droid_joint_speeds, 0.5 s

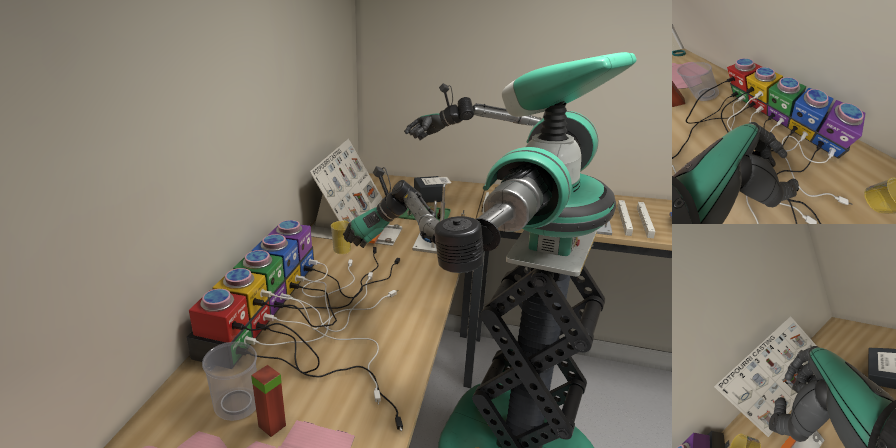R joints 61 78 -48 120 59 -49 115, 552 -241 361, 51 72 -47, 76 -63 -16, 16, tips 17 25 107, 17 69 108, 7 44 74, -10 40 66, -21 39 60. L joints 56 84 -61 135 40 -71 137, 463 281 209, 49 -42 -76, -47 -87 18, 21, tips 15 -22 125, 15 -72 125, 7 -44 74, -10 -40 66, -21 -39 60. Torso joints 346. Base. Camera -238 1437 895, 50 -75 -43, -84 -54 -4

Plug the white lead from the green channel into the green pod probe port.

[0.01, -0.04, 0.00, 0.00, -0.03, -0.04, 0.01, 0.83, 0.000, 0.000, 0.000, 0.000, 0.000, 0.000, 0.000, 0.000, 0.000, 0.000, 0.000, 0.000, 0.000, 0.000, 0.000, -0.01, 0.02, 0.00, -0.02, 0.01, 0.04, -0.01, 0.79, 0.000, 0.000, 0.000, 0.000, 0.000, 0.000, 0.000, 0.000, 0.000, 0.000, 0.000, 0.000, 0.000, 0.000, 0.000, 0.000, 0.000, -0.078, 0.400]
